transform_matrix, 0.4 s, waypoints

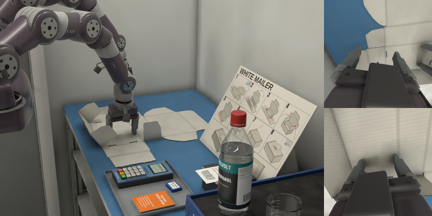R 459 122 798, -1 26 -97, 100 4 0, 84. L 528 317 861, 11 -7 -99, -29 -96 3, 94. Base. Camera 71 -1364 1494, 32 87 -37, 94 -35 -1
right matrix: -0.035 0.999 -0.009 0.459 0.965 0.036 0.259 0.122 0.259 0.001 -0.966 0.798; gripper: 0.084
left matrix: 0.950 -0.290 0.115 0.528 -0.284 -0.956 -0.068 0.317 0.130 0.032 -0.991 0.861; gripper: 0.094
base: 0.000 0.000 0.000

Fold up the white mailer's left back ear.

right matrix: -0.030 0.999 -0.020 0.457 0.963 0.034 0.266 0.124 0.266 -0.012 -0.964 0.784
left matrix: 0.988 0.012 0.156 0.550 0.022 -0.998 -0.065 0.328 0.155 0.068 -0.986 0.832
